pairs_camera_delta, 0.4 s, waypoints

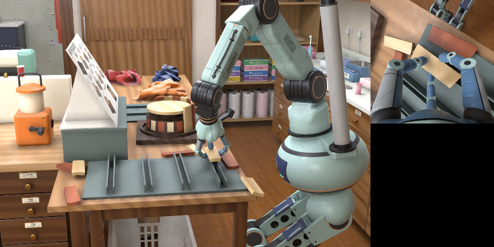R 89 92 1635, 10 71 70, 15 68 -72, 33, tips 0 -20 144, 24 10 145, -25 10 145. Base. Camera 633, 0 -95 -30

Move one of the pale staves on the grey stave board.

position x=-2 y=+7 z=+1 grip=-15 thumb thumb_x=+0 thumb_y=+0 thumb_z=+0 index index_x=-12 index_y=-2 index_z=-4 middle middle_x=+12 middle_y=-2 middle_z=-4 | base forward=+0 left=+0 turn_left=+0.0
